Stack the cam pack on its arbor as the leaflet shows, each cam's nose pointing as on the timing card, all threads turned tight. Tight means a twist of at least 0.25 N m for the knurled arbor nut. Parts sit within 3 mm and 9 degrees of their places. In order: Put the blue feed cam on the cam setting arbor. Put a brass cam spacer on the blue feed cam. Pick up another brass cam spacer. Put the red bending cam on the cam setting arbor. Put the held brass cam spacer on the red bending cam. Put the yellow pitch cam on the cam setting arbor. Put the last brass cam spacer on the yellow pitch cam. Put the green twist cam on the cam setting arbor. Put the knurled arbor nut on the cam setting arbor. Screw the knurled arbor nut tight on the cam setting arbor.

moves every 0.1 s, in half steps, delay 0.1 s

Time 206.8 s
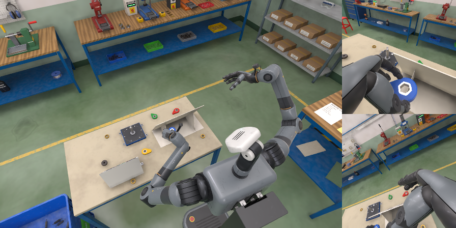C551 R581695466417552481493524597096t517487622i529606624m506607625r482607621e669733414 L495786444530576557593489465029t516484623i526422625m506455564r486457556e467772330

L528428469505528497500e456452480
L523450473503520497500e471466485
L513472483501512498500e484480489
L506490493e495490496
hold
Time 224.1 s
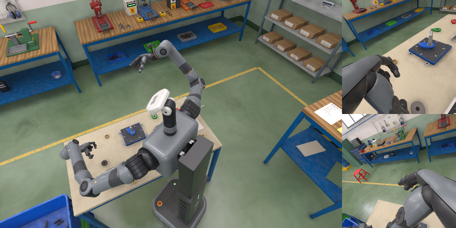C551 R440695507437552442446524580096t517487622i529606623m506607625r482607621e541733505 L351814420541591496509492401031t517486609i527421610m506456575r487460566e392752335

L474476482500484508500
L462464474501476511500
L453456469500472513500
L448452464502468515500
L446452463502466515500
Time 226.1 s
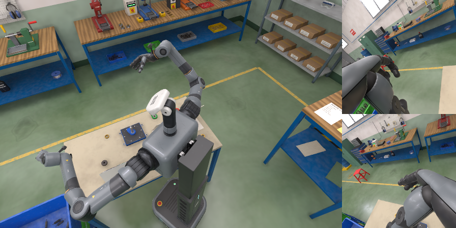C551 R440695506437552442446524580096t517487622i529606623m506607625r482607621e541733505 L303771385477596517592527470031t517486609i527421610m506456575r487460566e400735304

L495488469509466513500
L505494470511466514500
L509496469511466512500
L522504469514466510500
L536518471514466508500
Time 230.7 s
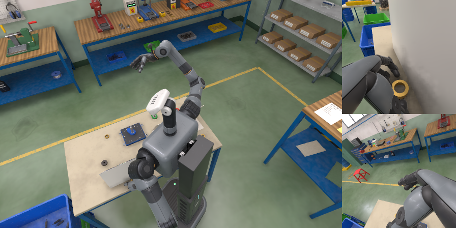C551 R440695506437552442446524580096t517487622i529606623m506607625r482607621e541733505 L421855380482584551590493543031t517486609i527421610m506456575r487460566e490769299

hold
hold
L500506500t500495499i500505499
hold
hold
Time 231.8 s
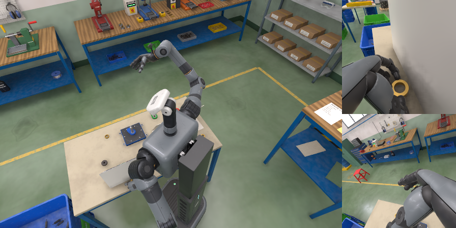C551 R440695506437552442446524580096t517487622i529606623m506607625r482607621e541733505 L421855380482585550590493543020t517480608i526430609m506456575r487460566e490769299

Lt501494498i500505497r500500497
Lm500500497
Lt500493499i499507499m500500497r500500497
Lm500500497r500500497
Li499507498m500500497
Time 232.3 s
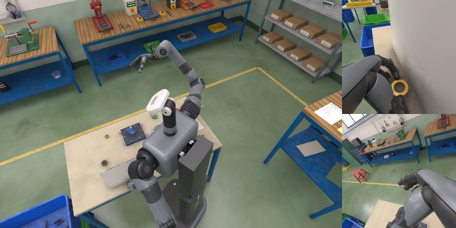C551 R440695506437552442446524580096t517487622i529606623m506607625r482607621e541733505 L421855380482585550590493543018t517478607i526430609m506456570r487459563e489769299

Lm500500497r500500497
L502500501
L502490499m500500497r500500497
L504474493
L505460485t502496499i500505499m500500497r500499498
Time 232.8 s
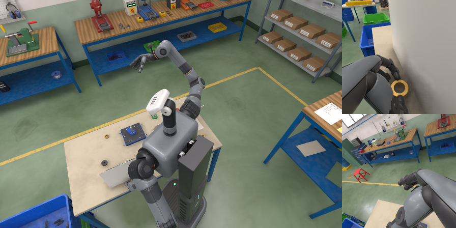C551 R440695507437552442446524580096t517487622i529606623m506607625r482607621e541733505 L421854379483584551590493543018t516478608i526431609m506456566r487460559e490768299

L504448472t502498499i500503499m500499498
L497434461499500502500m500499500r500498499
L475428457499500504500r500499501e498448460
L446436459498500508500m500500502e480464463
L424444460495500509500t500497499i499505499m500500501r500500501e469478470
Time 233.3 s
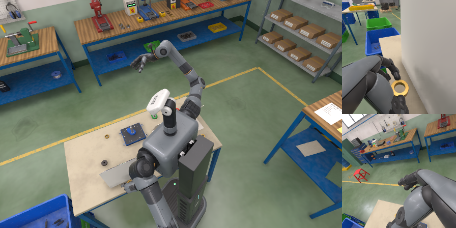C551 R440695506437552442446524580096t517487622i529606623m506607625r482607621e541733505 L418837370481584550590495543019t518478608i526430609m506455565r487458558e492757291

L415446462495500511500t500496499i500505499m500500499r500500499e466484475
L415446464495500511500i499506498e464484474
L415448462495500511500t501495498m500500498r500499498e461484476
L415448462495500511500t501497499i500504498e461484478
L415446462495500511500t501498499i500503498e460482480
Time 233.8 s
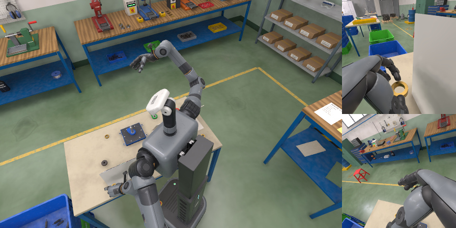C551 R440695507437552442446524580096t517487622i529606623m506607625r482607621e541733505 L393821358472584546590506543018t517478608i526431609m506455564r486457557e480751282

L417446464495500511500m500500501r500501501e458482481
L416446468495502511500t500498499i500504498e453480482
L414444474494502513500t500497499i500505498e447480482
L414440480492504512500t500498499i500504499
L413440484493504510500t500497499
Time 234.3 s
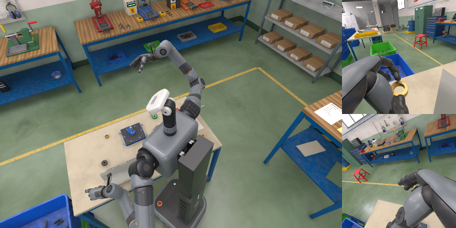C551 R440695506437552442446524580096t517487622i529606623m506607625r482607621e541733505 L372808351465583543590516541018t517478608i526430609m506455565r487458558e470746277

L414440489495506511500t501498499
L418440502495508511500e435476495
L425438526495512511500e423472498
L440442553495518509500t500497499i499505498e419476505
L459452575498522506500t500498499i500504498m500500499r500499499e421482512
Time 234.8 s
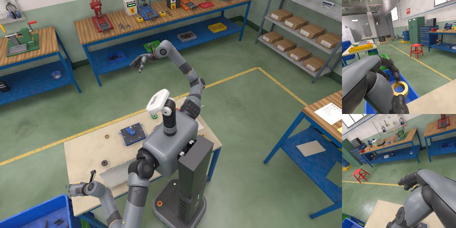C551 R440695506437552442446524580096t517487622i529606623m506607625r482607621e541733505 L350791353462582542591527531018t518478608i526430609m506455565r487458558e452739275

L482464593501522504500t500497499i500505498e426488517
L505478600501522502500t500496499i499506498e433496522
L519488602502524501500i499506497e441504524
L524492601502524501500t501495498i500507497e442506526
L526494600502526501500e443506531
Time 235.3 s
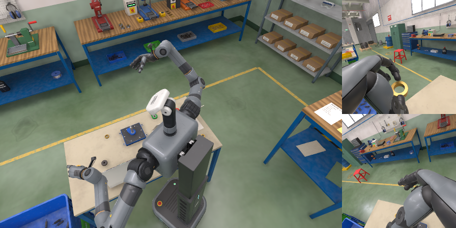C551 R440695507437552442446524580096t517487622i529606623m506607625r482607621e541733505 L348784379470581550595529511018t517478608i526431609m506455564r486457557e432737280

L528496600502528501500t501493498i499508497e444508533
L530496603502530501500
L532496602502534501500
L533498598501536502500
L535500592501538504500e459518540
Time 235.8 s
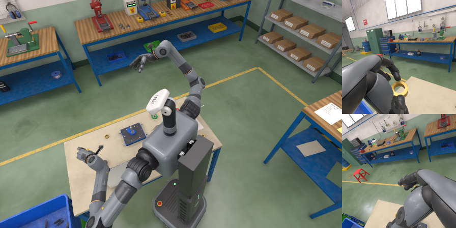C551 R440695507437552442446524580096t517487622i529606623m506607625r482607621e541733505 L357783407484580557594530484018t517478608i526431609m506455564r486457557e417741289

L537502586501538504500e461514540
L538506581499538504500
L542516582496538501500
L547526585493536496500
L551532588492534493500
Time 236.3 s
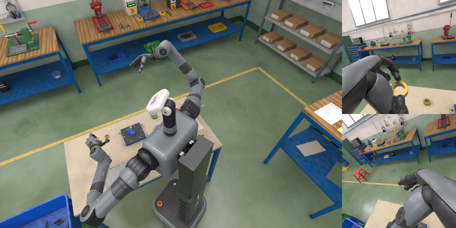C551 R440695506437552442446524581096t517487622i529606623m506607625r482607621e541733505 L369786433504582557581531450018t517478608i526431609m506455564r486457557e404746305

L551540586490530491500
L554544585488528490500e455504580
L554546583487526488500
L552548583487524488500
L553552581488522486500
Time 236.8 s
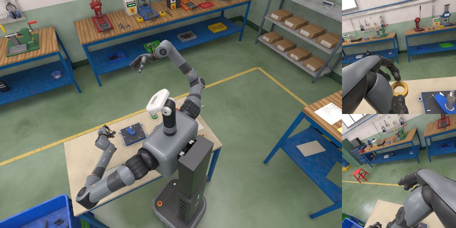C551 R440695506437552442446524581096t517487622i529606623m506607625r482607621e541732505 L382797453523586546569519430018t517478608i526431609m506455564r486457557e394748322

L553552581486522483500
L553554581486520483500
L550552576488518486500
L548550571488516486500e496488603
L540542562489514486500
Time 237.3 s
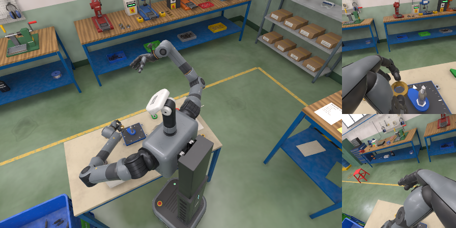C551 R440695507437552442446524581096t517487622i529606623m506607625r482607621e541733505 L396812474543586529555500417018t517478608i526431609m506455564r486457557e389749349

L530530547492512491500
L519518529495506494500
L509506511499502498500
Lt501494498m500500499
Lt501496499i499505498
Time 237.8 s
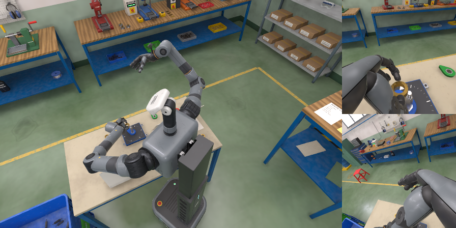C551 R440695507437552442446524580096t517487622i529606623m506607625r482607621e541733505 L402818483550584521549492413018t517478608i526431609m506455564r486457557e390746366

Lt501497499m500500501r500501501
Lm500500502
Lm500500503r500501502
L500500500e492474512
Le487450521
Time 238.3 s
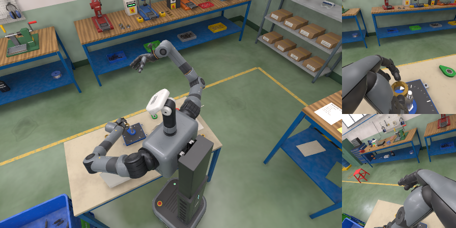C551 R440695507437552442446524580096t517487622i529606623m506607625r482607621e541733505 L402818483550584521549492413018t517478608i526431609m506455566r487458558e390746366

Le489444528
Le493450529
L500500500e496456526
Le499466518
Le501472519
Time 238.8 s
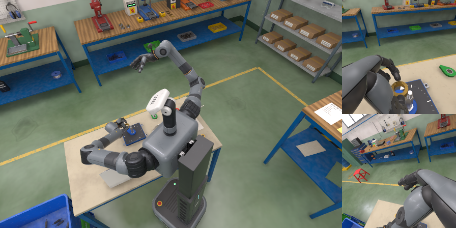C551 R440695507437552442446524580096t517487622i529606623m506607625r482607621e541733505 L402818483550584521549493413018t517478608i526431609m506455566r487458559e387733372

hold
Le501490504
hold
hold
L500500500
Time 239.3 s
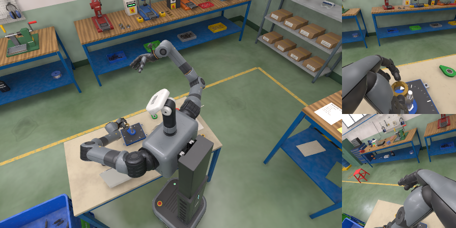C551 R440695507437552442446524580096t517487622i529606623m506607625r482607621e541732505 L402818483550584521549492413018t517478608i526431609m506455566r487458559e388729375

hold
L508502500504500501500
L524508505511500503500
L527516506515500507500
L522526504515498507500
L515532505511500503500
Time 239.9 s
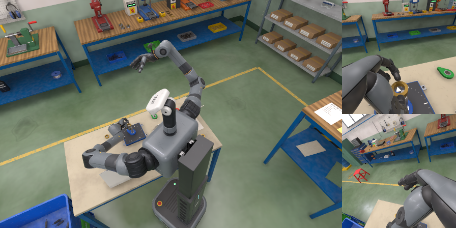C551 R440695507437552442446524580096t517487622i529606623m506607625r482607621e541733505 L406820484547584527549501413018t517478608i526431609m506455566r487458559e389740370

L508532502
L502526501t501495499i499506498m500500499r500500499
L502524501t501495498m500500498
L500520500t501494498i499507497r500499498
L499520498500498500500t501496499i500505498
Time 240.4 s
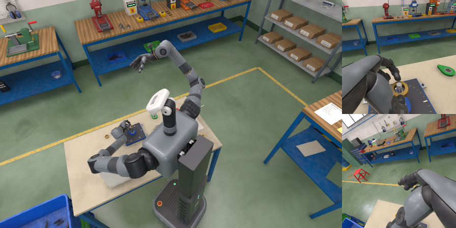C551 R440695507437552442446524580096t517487622i529606623m506607625r482607621e541733505 L408828485547583530549504413018t518478608i526431609m506455565r487458558e393752368

L498520499i499506498
L499510502
Lt501497499i500505498m500500501r500500501
L500498500r500501501
Lt501495498
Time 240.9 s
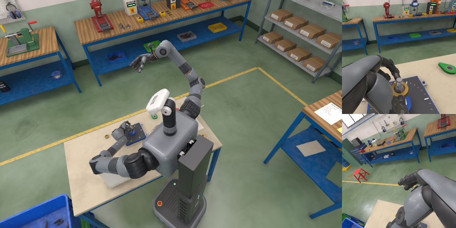C551 R440695507437552442446524580096t517487622i529606623m506607625r482607621e541733505 L408831485547583530549504413018t518478608i526431609m506455565r486457557e394754368

L500508500t501496498m500500501r500501501
L500524500
L500536500t500496499r500500501
L499540502
L498540501
